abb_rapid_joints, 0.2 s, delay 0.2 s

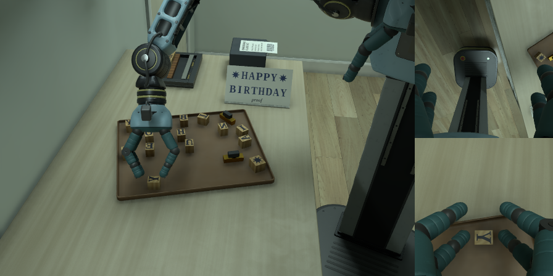R joints -35 128 -17 91 25 27 169, 514 -468 63, 54 29 -79, 48 -88 0, 34, tips 19 -25 131, 19 25 131, -19 25 131, -19 -25 131. L joints 125 -1 -93 71 -55 98 -16, 404 -80 326, 0 0 -100, 0 -100 0, 112, tips 19 66 131, 19 -66 131, -19 -66 131, -19 66 131. Torso joints 647. Base. Camera 1010 -82 629, -70 -37 -61, -47 88 1
T_ROB_R: MoveAbsJ [-35.5,128.4,-17.2,90.8,25.2,27.5,168.8], vmax, fine, tool0;
T_ROB_R: g_MoveTo 34.1;
T_ROB_R: Set_thumb [18.7,-25.3,130.8];
T_ROB_R: Set_index [18.6,25.0,131.0];
T_ROB_R: Set_middle [-18.6,25.0,131.1];
T_ROB_R: Set_ring [-18.6,-24.7,130.7];
T_ROB_L: MoveAbsJ [125.2,-1.2,-93.1,70.9,-55.4,97.8,-16.4], vmax, fine, tool0;
T_ROB_L: g_MoveTo 111.7;
T_ROB_L: Set_thumb [18.6,66.1,131.0];
T_ROB_L: Set_index [18.6,-66.1,131.0];
T_ROB_L: Set_middle [-18.6,-66.1,131.0];
T_ROB_L: Set_ring [-18.6,66.1,131.0];
Set_torso [646.6];
Set_base [0.0,0.0,0.0];

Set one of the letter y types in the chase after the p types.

T_ROB_R: MoveAbsJ [-40.2,127.4,-14.8,89.6,28.5,26.3,164.7], vmax, fine, tool0;
T_ROB_R: Set_middle [-18.6,24.3,130.4];
T_ROB_R: Set_ring [-18.6,-24.1,130.6];
T_ROB_L: MoveAbsJ [125.1,-1.1,-93.1,71.1,-55.5,97.7,-16.4], vmax, fine, tool0;
Set_base [0.1,0.1,0.0];
